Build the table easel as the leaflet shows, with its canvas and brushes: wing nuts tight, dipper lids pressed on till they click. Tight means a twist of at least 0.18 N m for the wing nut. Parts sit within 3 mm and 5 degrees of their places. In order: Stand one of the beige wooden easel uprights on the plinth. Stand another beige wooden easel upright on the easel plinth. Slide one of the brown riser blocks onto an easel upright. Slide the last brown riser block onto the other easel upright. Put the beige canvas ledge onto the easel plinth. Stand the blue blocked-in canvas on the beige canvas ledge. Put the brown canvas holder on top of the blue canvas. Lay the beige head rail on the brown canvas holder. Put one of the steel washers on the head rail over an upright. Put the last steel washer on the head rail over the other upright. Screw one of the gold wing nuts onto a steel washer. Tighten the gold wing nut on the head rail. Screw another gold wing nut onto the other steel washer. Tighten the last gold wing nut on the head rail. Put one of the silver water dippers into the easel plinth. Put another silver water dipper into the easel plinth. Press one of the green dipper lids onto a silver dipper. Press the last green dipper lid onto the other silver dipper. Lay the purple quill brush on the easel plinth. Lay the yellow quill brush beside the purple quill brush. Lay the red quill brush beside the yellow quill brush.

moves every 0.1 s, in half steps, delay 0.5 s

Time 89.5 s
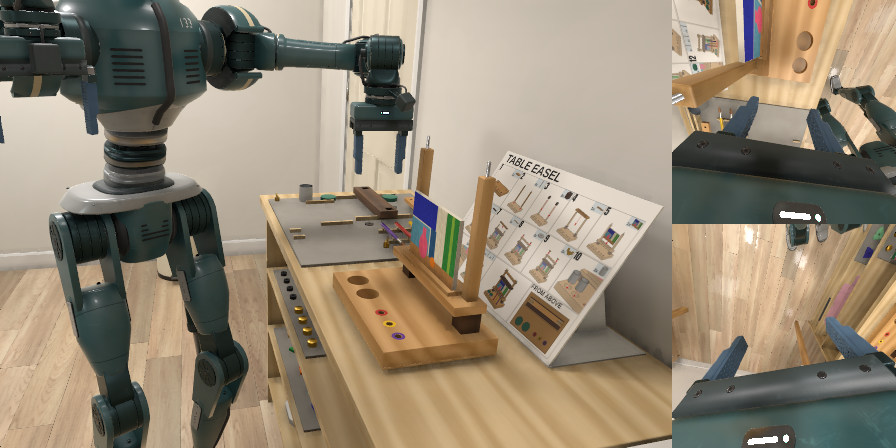C519 R404538434500600500571500570110e331465432 L525564506500600500401500484068e523513583

L500500500
B496501504
B486503514
B471506527
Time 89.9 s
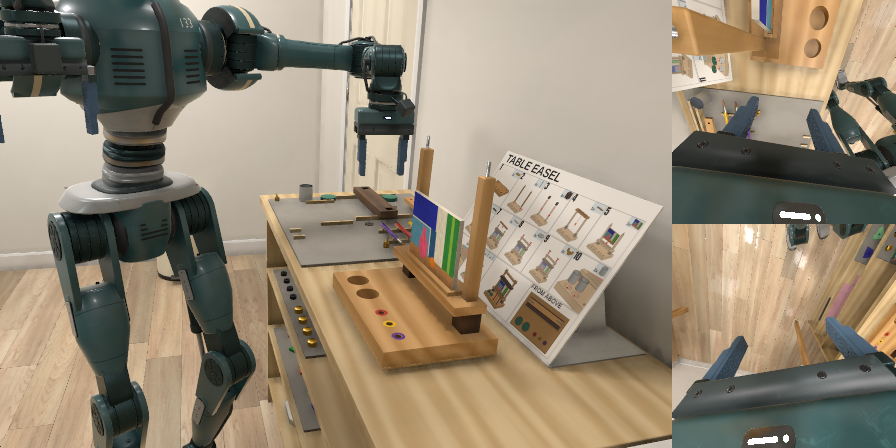C519 R404538434500600500571500570110e331465432 L527566513501600500401501486068e521513588

B457508540
B448510548
B444510553
B445510551
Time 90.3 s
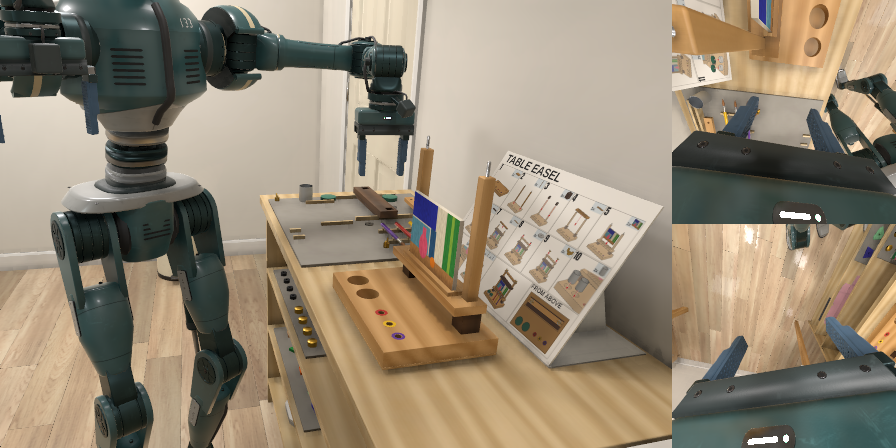C519 R405539435500600500570500571110e332465433 L527567515500600500401500485068e519513592

B451509546
B462507536
B476504523
B491502509
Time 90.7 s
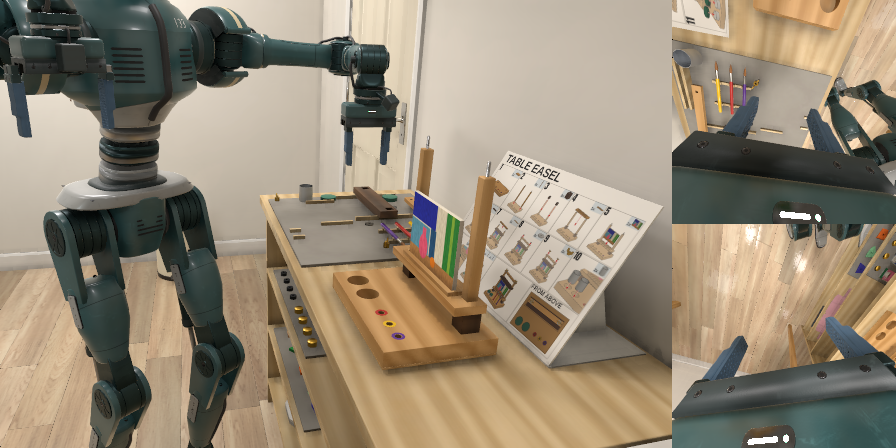C519 R406538453500600500561500579110e334465442 L517567547500600500404500473068e498513625

hold
hold
hold
hold
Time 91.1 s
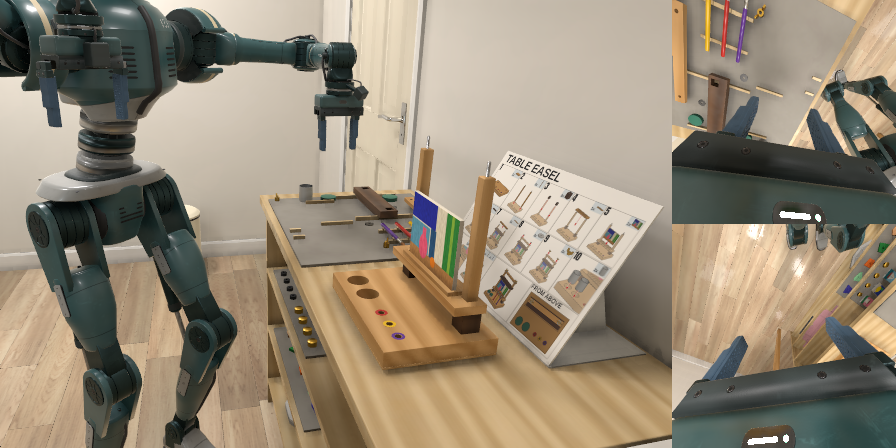C519 R404538472500600500550500586110e334465450 L502566580500600500408500460068e477513650

hold
hold
L503502503
L512512516
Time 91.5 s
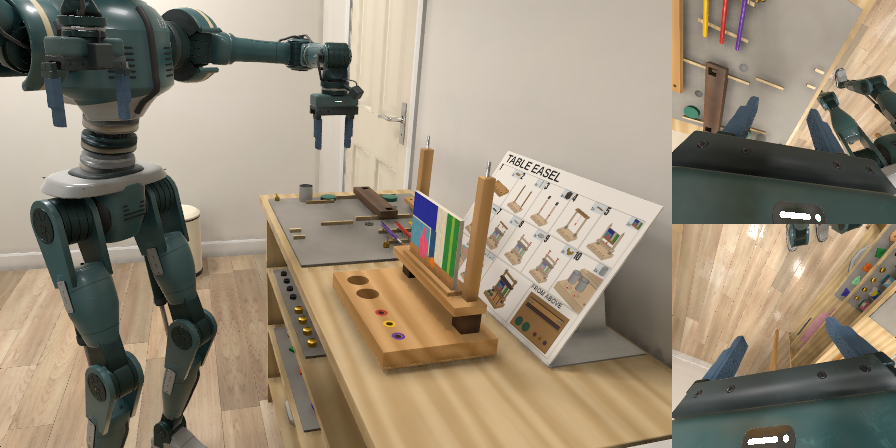C519 R405538471500600500550500586110e334465450 L503567579500600500408500460068e477513650

L528526532500502500500
L544540549500504500500
L555550563500506500500
L561552572500506500500
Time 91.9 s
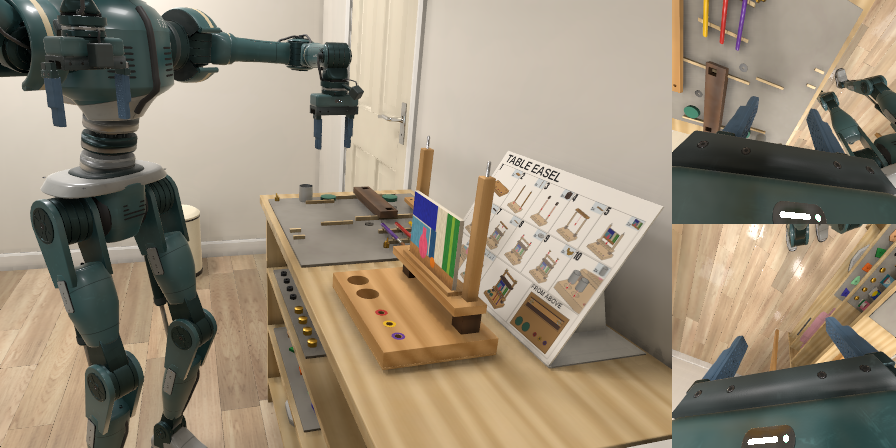C519 R405538471500600500550500586110e334465450 L503567579500600500408500460068e477513650

L561550575500506500500
L559548576500506500500
L556546579500506500500
L549546583499506499500
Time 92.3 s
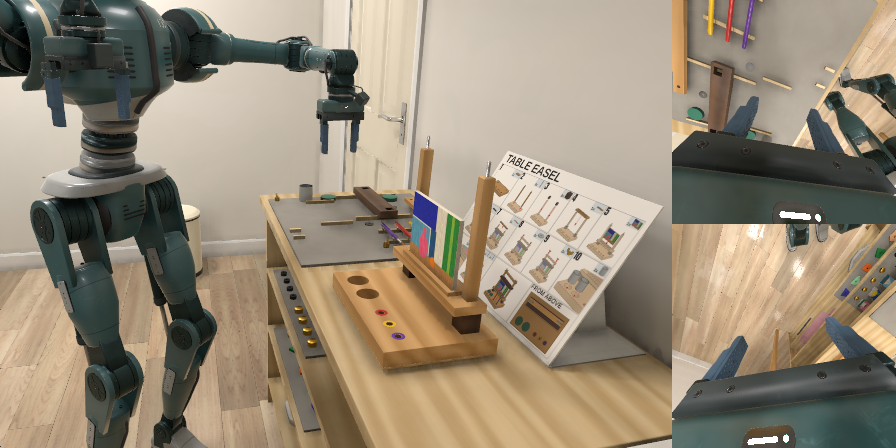C519 R405538471500600500550500586110e334465450 L511575589500600500407500463068e474515654

L544548586500504497500
L534548590501504499500
L526550591500506500500
L520554584500506500500
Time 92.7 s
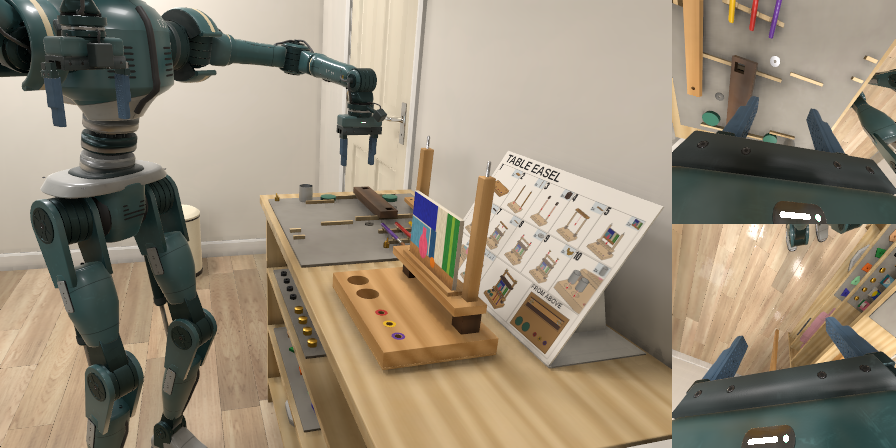C519 R405538471500600500550500586110e334465450 L523584603499600500406499467068e472517658

L516558571501506499500
L509552544
L504542521500502500500
L503524506500502500500
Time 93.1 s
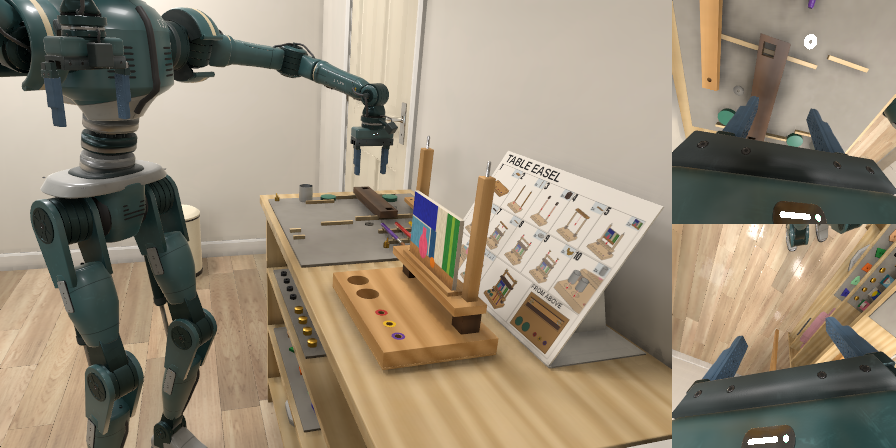C519 R405538471500600500550500586110e334465450 L531594622499600500405499470068e469519660

hold
hold
hold
hold
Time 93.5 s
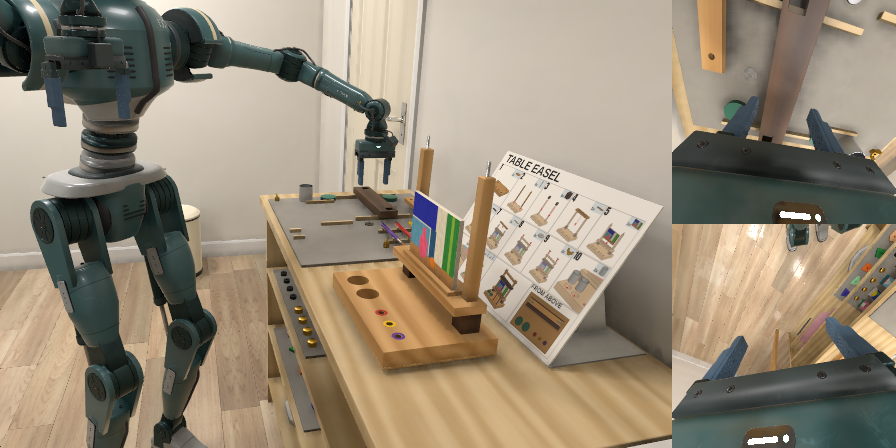C519 R405538471500600500550500586110e334465450 L534607635499600500404499474068e469522659

hold
hold
hold
L501514499
L501528499499500499500e507504490
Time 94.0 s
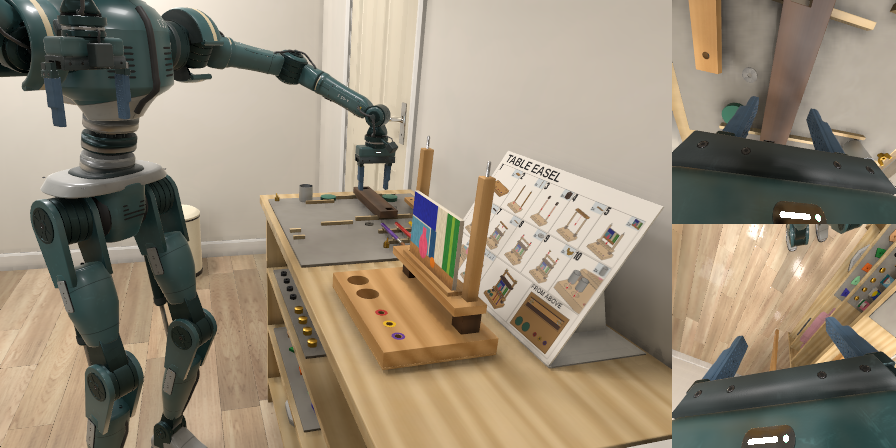C519 R405538471500600500550500586110e334465450 L534608635500600500403500474068e470523659

L500540497
L501540499
L499534501
L500522500
hold
L500502500
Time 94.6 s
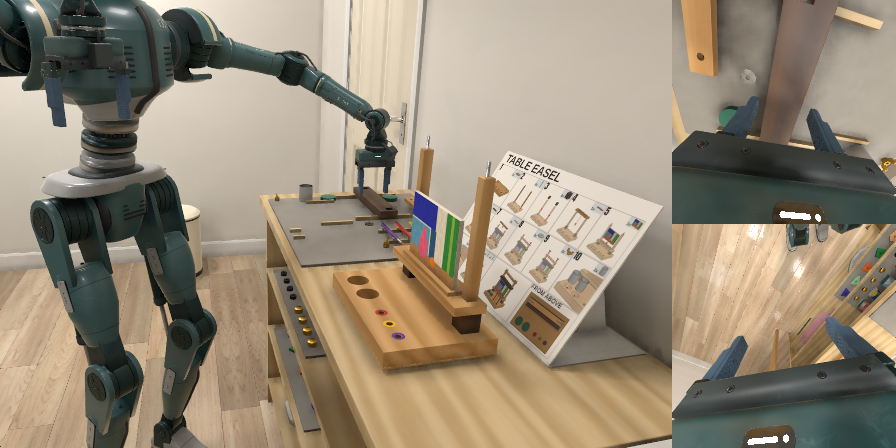C519 R405538471500600500550500586110e334465450 L535613635500600499403500474068e471524657

hold
hold
L500500500500500500460
L500500500500500500460
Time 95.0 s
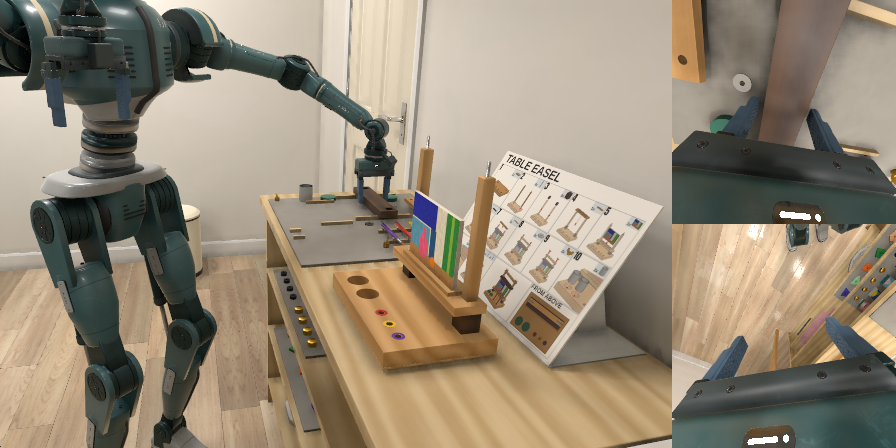C519 R405538471500600500550500586110e334465450 L534618635500600499403500474068e472526655

L500500500500500500460
L500500500500500500460
L500500500500500500490
L500500500500500500490
L500488500500500500490
L500466500
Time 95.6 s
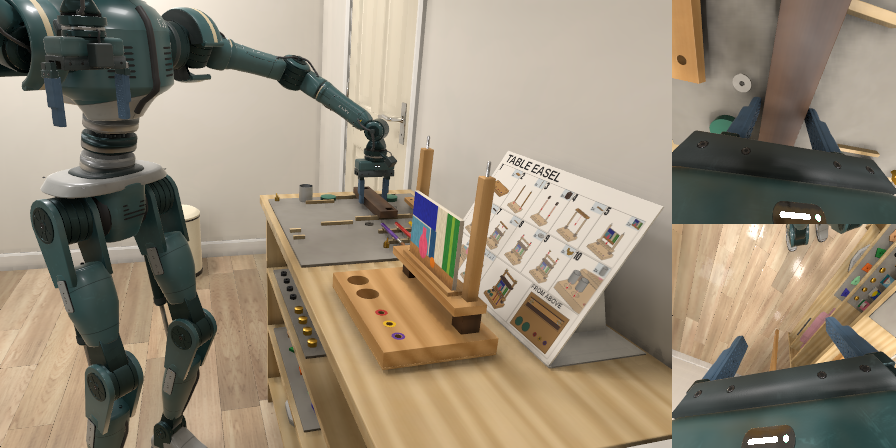C519 R405538471500600500550500586110e334465450 L534618635500600499403500474052e472526655

L502440493
L499422482
L499414465
L501414446
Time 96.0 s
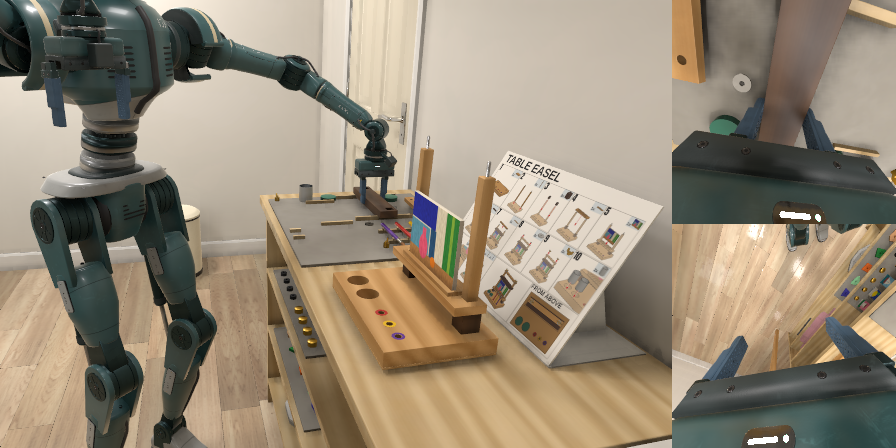C519 R405538471500600500550500586110e334465450 L534618635500600500403500474051e472526655

L500418431
L499424424
L497428419
L499430418
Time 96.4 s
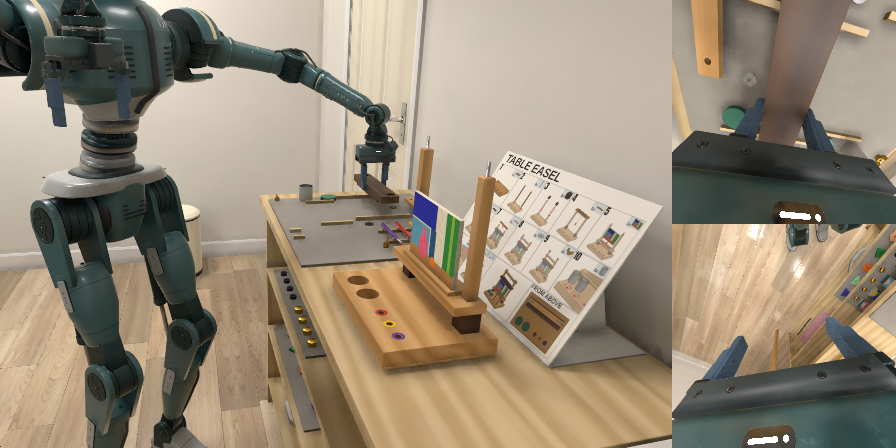C519 R405538471500600500550500586110e334465450 L534602631501600500403500474051e470520660

L497432416
L497434416
L495434416
L493434415e529478452
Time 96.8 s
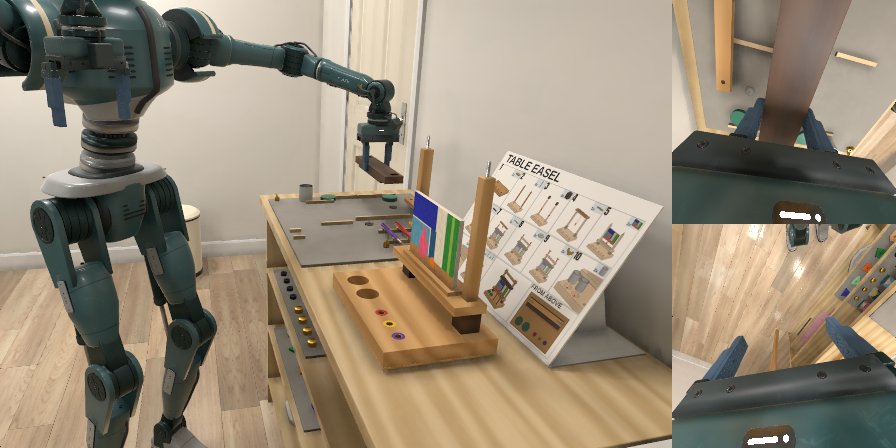C519 R405538471500600500550500586110e334465450 L534584614500600500403500474051e472517657

L493436415
L495438416
L494444425
L494456442
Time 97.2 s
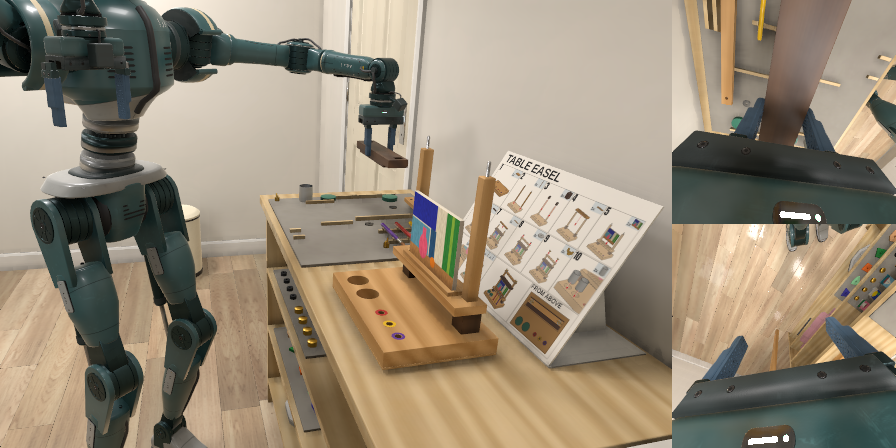C519 R405538471500600500550500586110e334465450 L533569595500600500403500474051e478515649

L495472463
L498488483
hold
hold
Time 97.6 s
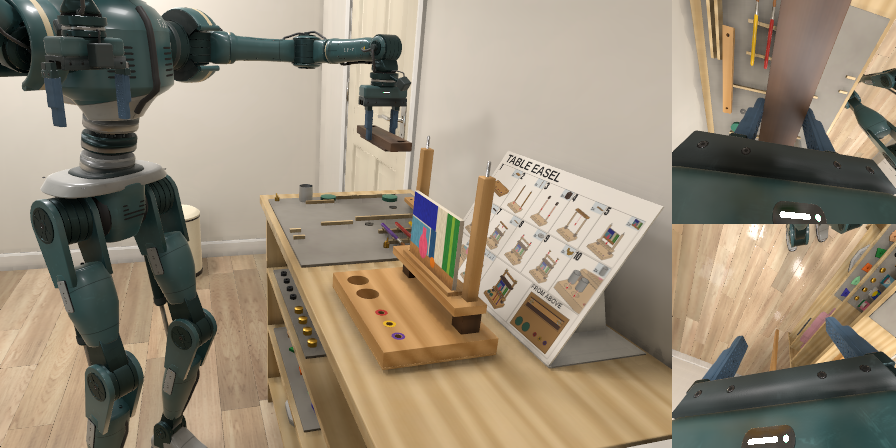C519 R405538471500600500550500586110e334465450 L532558580500600500403500474051e484510638

B501499500
B507497500
B518492500
B531486499
